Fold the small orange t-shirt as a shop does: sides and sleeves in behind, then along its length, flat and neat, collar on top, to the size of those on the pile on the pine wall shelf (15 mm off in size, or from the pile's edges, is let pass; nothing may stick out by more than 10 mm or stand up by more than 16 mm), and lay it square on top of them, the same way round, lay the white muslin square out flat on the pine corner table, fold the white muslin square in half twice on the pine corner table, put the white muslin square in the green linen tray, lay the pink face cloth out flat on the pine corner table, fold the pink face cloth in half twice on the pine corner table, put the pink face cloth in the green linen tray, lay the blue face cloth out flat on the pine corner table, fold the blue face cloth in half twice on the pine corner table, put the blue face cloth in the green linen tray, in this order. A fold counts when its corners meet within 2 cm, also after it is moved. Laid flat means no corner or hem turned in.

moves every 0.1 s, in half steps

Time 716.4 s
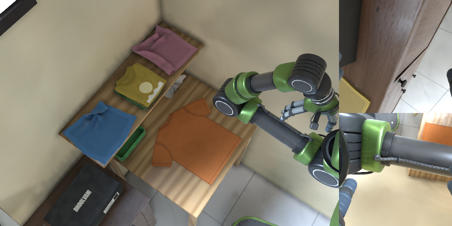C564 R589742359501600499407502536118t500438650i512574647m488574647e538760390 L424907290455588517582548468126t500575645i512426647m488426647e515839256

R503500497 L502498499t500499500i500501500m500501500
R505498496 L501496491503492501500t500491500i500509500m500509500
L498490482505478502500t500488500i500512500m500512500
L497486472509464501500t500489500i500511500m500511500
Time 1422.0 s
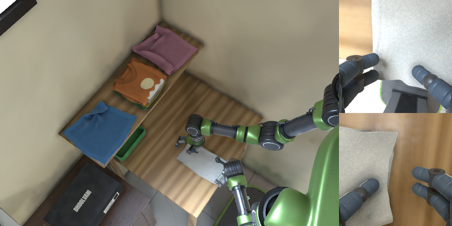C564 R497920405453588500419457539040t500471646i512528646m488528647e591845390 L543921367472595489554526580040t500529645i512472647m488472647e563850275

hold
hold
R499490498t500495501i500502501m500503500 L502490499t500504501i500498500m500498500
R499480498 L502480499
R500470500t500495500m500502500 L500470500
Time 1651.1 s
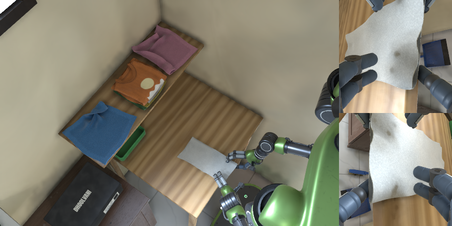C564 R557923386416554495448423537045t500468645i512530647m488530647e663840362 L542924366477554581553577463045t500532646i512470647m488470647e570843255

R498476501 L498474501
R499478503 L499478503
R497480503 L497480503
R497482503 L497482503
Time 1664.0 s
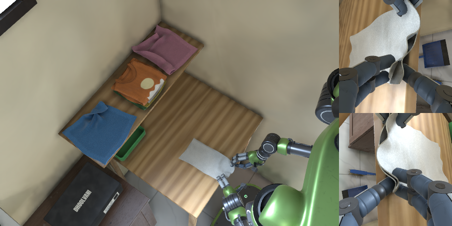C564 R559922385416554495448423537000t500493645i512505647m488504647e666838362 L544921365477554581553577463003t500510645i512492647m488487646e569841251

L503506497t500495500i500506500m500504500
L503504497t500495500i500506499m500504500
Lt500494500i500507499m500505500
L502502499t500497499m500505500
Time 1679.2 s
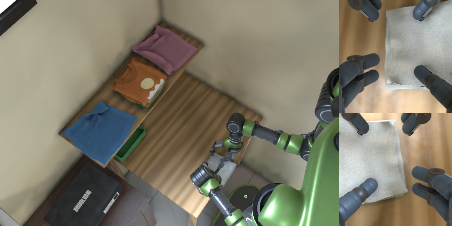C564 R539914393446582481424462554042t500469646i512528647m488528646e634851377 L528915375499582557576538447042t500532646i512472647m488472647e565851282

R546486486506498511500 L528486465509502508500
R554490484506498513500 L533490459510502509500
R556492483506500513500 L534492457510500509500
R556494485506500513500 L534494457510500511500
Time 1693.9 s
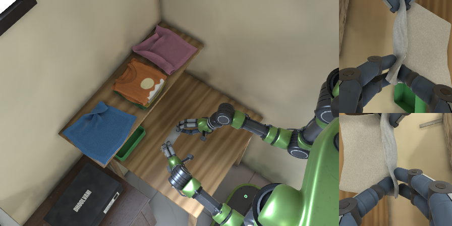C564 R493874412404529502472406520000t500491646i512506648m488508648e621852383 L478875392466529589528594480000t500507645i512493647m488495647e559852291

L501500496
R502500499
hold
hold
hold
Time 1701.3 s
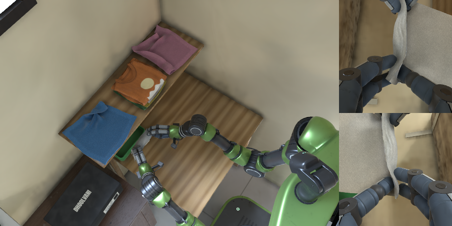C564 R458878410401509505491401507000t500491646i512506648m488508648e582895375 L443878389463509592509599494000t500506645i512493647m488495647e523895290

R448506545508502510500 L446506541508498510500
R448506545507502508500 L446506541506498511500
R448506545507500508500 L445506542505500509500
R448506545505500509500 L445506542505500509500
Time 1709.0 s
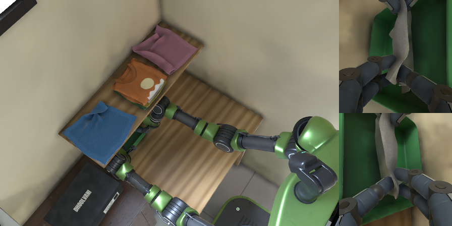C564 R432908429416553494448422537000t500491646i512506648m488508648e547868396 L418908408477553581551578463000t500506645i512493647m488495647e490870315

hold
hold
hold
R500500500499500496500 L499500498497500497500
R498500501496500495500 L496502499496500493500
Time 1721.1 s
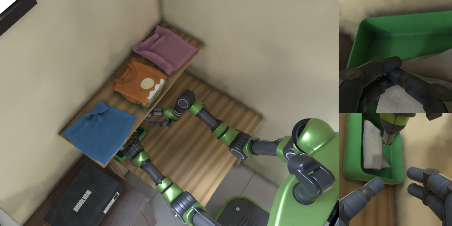C564 R455897434407535491464410526029t500477645i512522646m488522646e566887394 L411914417431566529556524579000t500497641i512499644m488500644e498875322

R501496497e489536510 L502496499500500500500e496540506
R501498497e489532510 Le496536506
Re490528508 L501498497e495530504
Le495520504
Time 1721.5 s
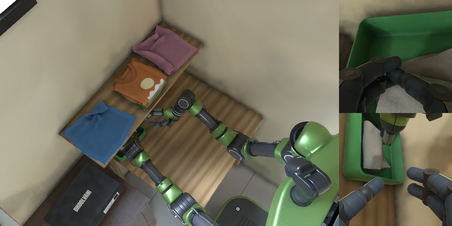C564 R455896434407535491464410526029t500477645i512522646m488522646e565893395 L411914417431566529556524579000t500497641i512499644m488500644e498881323

L501498497
hold
hold
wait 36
L502506499
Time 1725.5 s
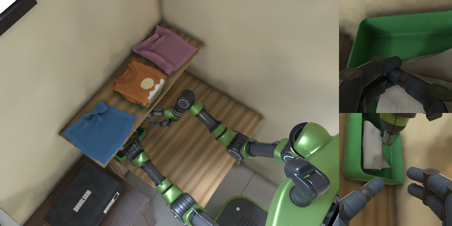C564 R455896434407535491464410526029t500477645i512522646m488522646e564894396 L411914417431566529556524579000t500497641i512499644m488500644e498883323

L500514500
L500522500
L500524500
L500520500
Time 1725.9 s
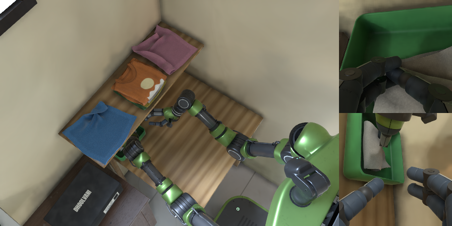C564 R455896434407535491464410526029t500477645i512522646m488522646e564894396 L411917417431566529556524579000t500497641i512499644m488500644e498883323

L499514498
L501512497
L501508497
L502508499
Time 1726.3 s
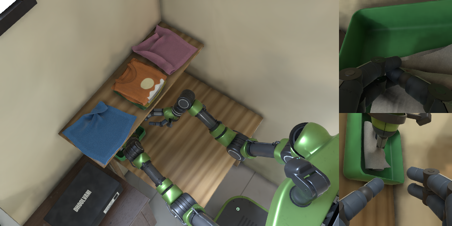C564 R455896434407535491464410526029t500477645i512522646m488522646e564894396 L411919417431566529556524579000t500497641i512499644m488500644e498883323

L502508499
L502508499499500498500
hold
hold
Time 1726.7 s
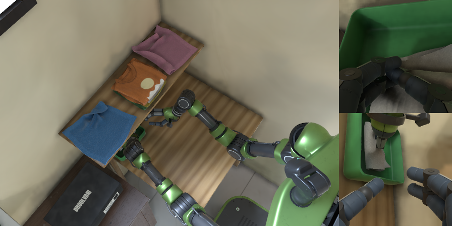C564 R455896434407535491464410525029t500477645i512522646m488522646e564894396 L410920417431566529556524579000t500497641i512499644m488500644e498883323

hold
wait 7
L497506499
L492506501
L487506505
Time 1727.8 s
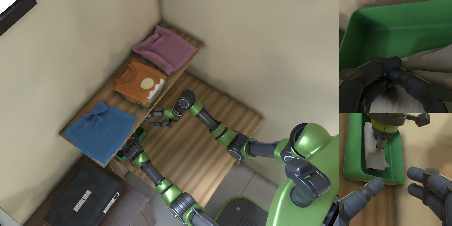C564 R455896434407535491464410525029t500477645i512522646m488522646e564894396 L410920417431566529556524579000t500497641i512499644m488501644e497882323

L483506506
L481506506
L480504505
L480504505
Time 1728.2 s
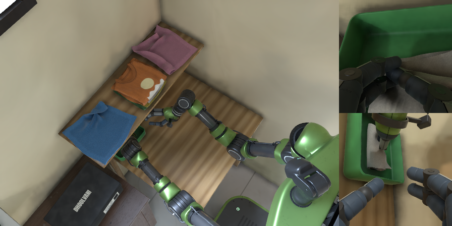C564 R455896434407535491464410526029t500477645i512522646m488522646e564894396 L407920419431566529556524579000t500497641i512499644m488501644e495879325

L482506504
L482506504
L482506504
L482506504
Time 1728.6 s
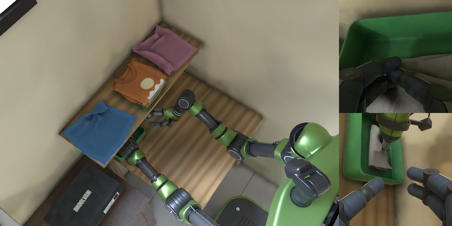C564 R455896434407535491464410525029t500477645i512522646m488522646e564894396 L405920420431566529556524579000t500497641i512499644m488501643e493876327

L482504502
hold
L493504498
L497496499
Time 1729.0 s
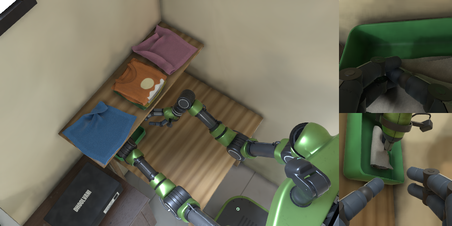C564 R455896434407535491464410526029t500477645i512522646m488522646e564894396 L402920421431566529556524579000t500497641i512499644m488502643e491873328

L502486499
L504476501
L505470502
L507464502
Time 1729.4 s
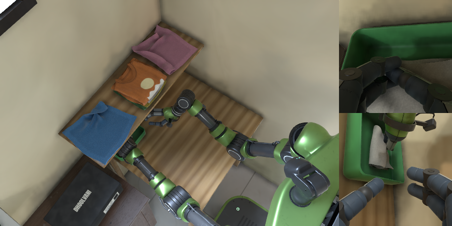C564 R455897434407535491464410526029t500477645i512522646m488522646e564894396 L403918421431567529556524579000t500497641i512499644m488502643e491873328

L506466500
L506474498
L504484499
hold
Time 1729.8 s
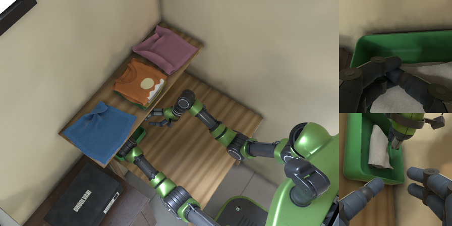C564 R455896434407535491464410526029t500477645i512522646m488522646e564894396 L403914421431566529556524579000t500497641i512499644m488502644e491873328

Lt500484489i500515492m500514492
Lt500488492i500511495m500510495
Lt500493495i500507497m500507497
Lt500497498i500503499m500503499
Lt500502500i500499500m500499501
Lt500506502i500495502m500495502
Li500496501
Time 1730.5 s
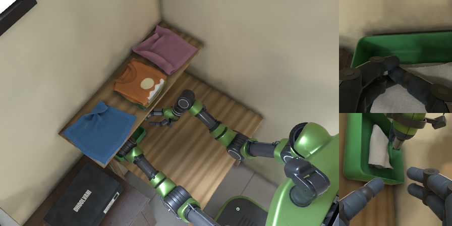C564 R455896434407535491464410526029t500477645i512522646m488522646e564894396 L403913422431566529556524579000t500500642i512496645m488499645e491873328

L510502503i500496501
L516504509t500505501m500496501
L522506516
L523506518m500495501
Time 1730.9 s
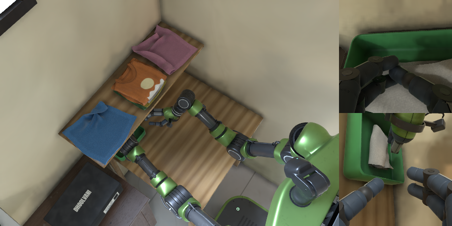C564 R455896434407535491464410526029t500477645i512522646m488522646e564894396 L405914423431567529556524579000t500501641i512495645m488499645e492873329

L519508513t500505502i500497501m500495502
L513512506t500505502
L506514500m500494503
L504514499t500506501
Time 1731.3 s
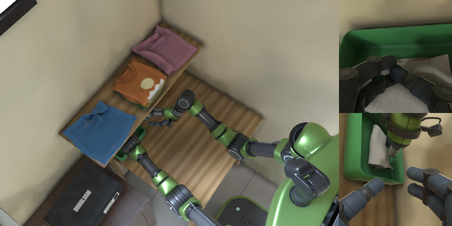C564 R455896434407535491464410526029t500477645i512522646m488522646e564894396 L407916425431566529556524579000t500502641i512493646m488499645e493873330

L503514497t500494496i500508496m500503498
L505514496t500483489i500517491m500512492
L509510495t500478486i500522488m500517489
L512504492t500479487m500517490
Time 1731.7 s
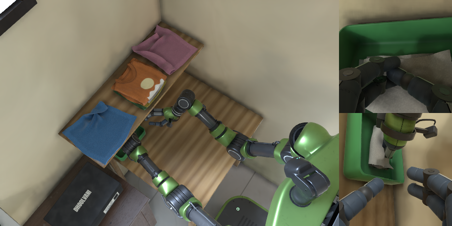C564 R455896434407535491464410526029t500477645i512522646m488522646e564894396 L408918425431566529556524579000t500498639i512498644m488501643e494874329

L514500491
L515498489t500481488
L518498490m500517490
L518498490t500481488
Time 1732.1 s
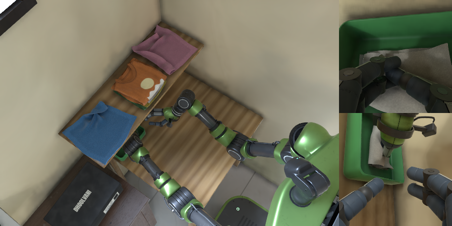C564 R455896434407535491464410526029t500477645i512522646m488522646e564894396 L410918423431566529556524579000t500497639i512498644m488501643e495877328

L518498490i500518490
L517498488m500518490
L515496489t500481488
L515498489
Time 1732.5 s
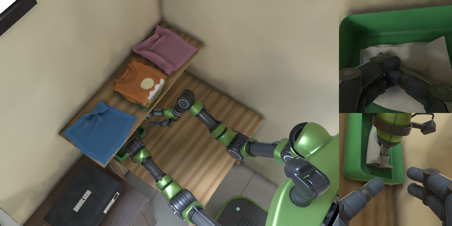C564 R455896434407535491464410526029t500477645i512522646m488522646e564894396 L412918422431566529556524579000t500496640i512498644m488501644e497880326

L518498490
L516498490t500481487
L514498491m500519489
hold
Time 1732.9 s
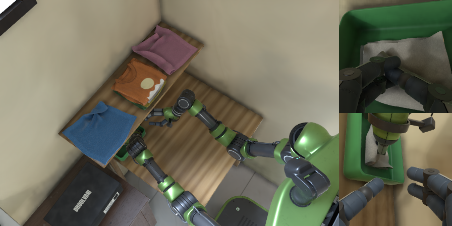C564 R455896434407535491464410526029t500477645i512522646m488522646e564894396 L414918421431567529556524579000t500496640i512498644m488501644e499882325

hold
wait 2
L504498494
L508498491
L511498488
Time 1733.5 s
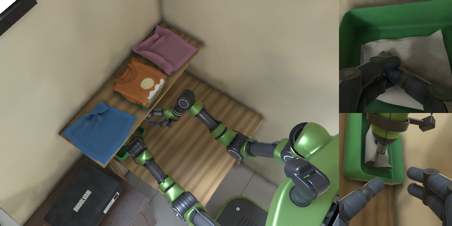C564 R455896434407535491464410526029t500477645i512522646m488522646e564894396 L415918420431566529556524579000t500496640i512498644m488501644e500883324

L513498487
L513498487
L513498487
L513498487
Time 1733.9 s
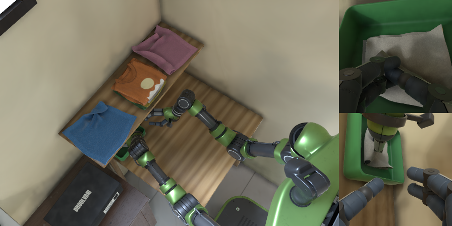C564 R455896434407535491464410526029t500477645i512522646m488522646e564894396 L416918419431566529556524579000t500496640i512498644m488501644e501886323

L512498485
L512498485
L512498485
L512496485
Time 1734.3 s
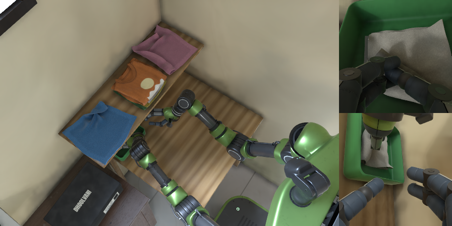C564 R455896434407535491464410526029t500477645i512522646m488522646e564894396 L418918416431566529556524579000t500496640i512498644m488501644e503888321

L512494485
L512492485
L512490485
L511490483
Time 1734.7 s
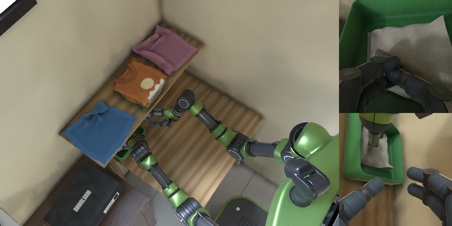C564 R455896434407535491464410526029t500477645i512522646m488522646e564894396 L420917414431566529556524579000t500496640i512498644m488501644e504890319

L511490483
L512484485
L511476488
L511470490
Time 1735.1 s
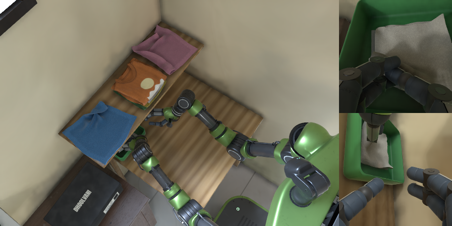C564 R455896434407535491464410526029t500477645i512522646m488522646e564894396 L422915412431566529556524579000t500496640i512498644m488501644e505891318

L510468492
L509466495
L506468498
L504466501
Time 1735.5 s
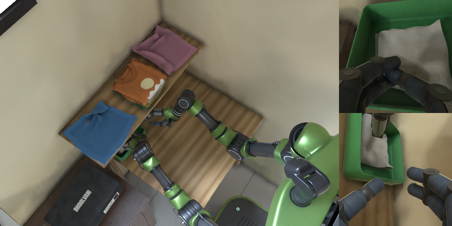C564 R455896434407535491464410526029t500477645i512522646m488522646e564894396 L423911412431566529556524579000t500496640i512498644m488501644e506891318

L503470501
L502476499t500486490i500514492m500514492
Lt500491494i500510495m500510495
Lt500497498i500505498m500505498
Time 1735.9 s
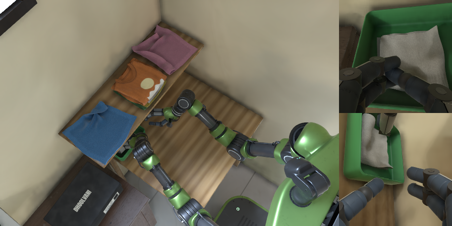C564 R455896434407535491464410526029t500477645i512522646m488522646e564894396 L423907412431566529556524579000t500497640i512497644m488500644e505891318

Lt500503501i500500501m500500501
Lt500507503i500496502m500496502
hold
L500498500
L489502506t500505501m500497501
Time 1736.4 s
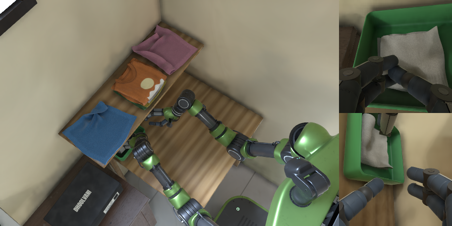C564 R455896434407535491464410526029t500477645i512522646m488522646e564894396 L423907412431566529556524579000t500500641i512495646m488498646e505891318

L476504510i500498500
L465506516t500506501m500496501
L462508517
L460508518
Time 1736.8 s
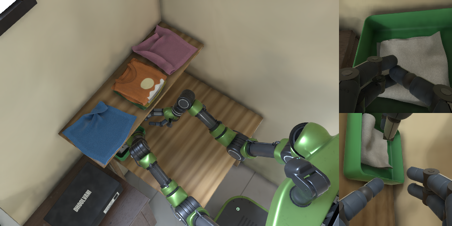C564 R455896434407535491464410526029t500477645i512522646m488522646e564894396 L419908414431566529556524579000t500501640i512493646m488499645e502887321

L462510517t500505502m500495502
L462514517
L462520517t500505502
L462524517m500494502
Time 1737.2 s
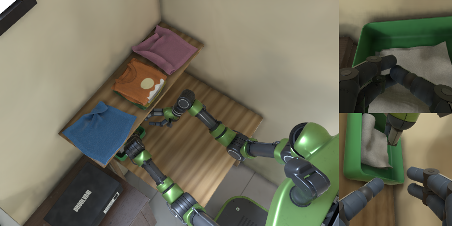C564 R455896434407535491464410526029t500477645i512522646m488522646e564894396 L412910417431567529556524579000t500502640i512493646m488499645e498883324

L462526517i500501500
L463526517t500505502
L465524514
L474524511t500490495i500509496m500508496
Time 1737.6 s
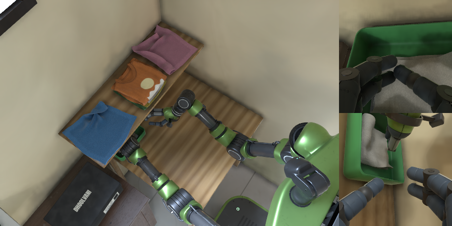C564 R455896434407535491464410526029t500477645i512522646m488522646e564894396 L406915420431567529556524579000t500507642i512494646m488494647e494877327

L485522505t500507502i500502501m500499501
L492522503t500505503i500501501m500499501
L497522499
L499520498t500503502
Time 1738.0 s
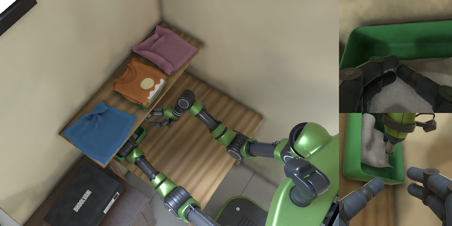C564 R455896434407535491464410526029t500477645i512522646m488522646e564894396 L404918421431567529556524579000t500510644i512496647m488494647e492874328

L499518498t500500501m500501500
L501514497t500498500
Li500504500m500505500
L501504496t500497500
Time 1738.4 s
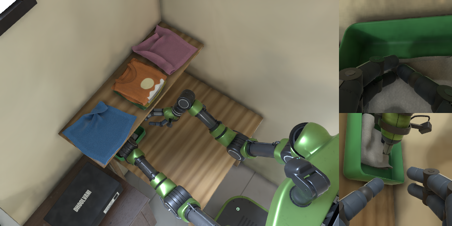C564 R455896434407535491464410526029t500477645i512522646m488522646e564894396 L403921422431566529556524579000t500510645i512496647m488494647e491873328

L497504492t500497501
L496504489m500504499
L495506487t500496500i500502499
L495506487t500494499m500502499
